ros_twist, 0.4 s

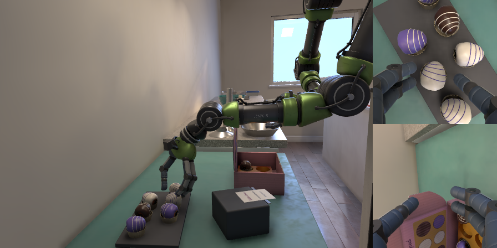R 309 -196 196, 78 -25 -57, -58 4 -81, 44, tips 0 -31 146, 12 29 147, -12 30 147. L 656 191 69, 27 33 -91, 77 -64 0, 51, tips 0 35 145, 12 -33 147, -12 -33 147. Base. Camera 567 939 394, 6 -98 -18, -100 -5 -4

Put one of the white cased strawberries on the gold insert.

right_twist: {linear: {x: 0.000, y: 0.000, z: 0.000}, angular: {x: 0.00, y: 0.00, z: 0.00}}
right_gripper: {position: 0.044}
right_thumb: {thumb_x: 0.000, thumb_y: 0.000, thumb_z: 0.000}
right_index: {index_x: 0.000, index_y: 0.000, index_z: 0.000}
right_middle: {middle_x: 0.000, middle_y: 0.000, middle_z: 0.000}
left_twist: {linear: {x: 0.000, y: 0.001, z: -0.046}, angular: {x: 0.00, y: 0.00, z: 0.00}}
left_gripper: {position: 0.052}
left_thumb: {thumb_x: 0.000, thumb_y: 0.000, thumb_z: 0.000}
left_index: {index_x: 0.000, index_y: 0.000, index_z: 0.000}
left_middle: {middle_x: 0.000, middle_y: 0.000, middle_z: 0.000}
cmd_vel: {linear: {x: 0.000, y: 0.000}, angular: {z: 0.000}}
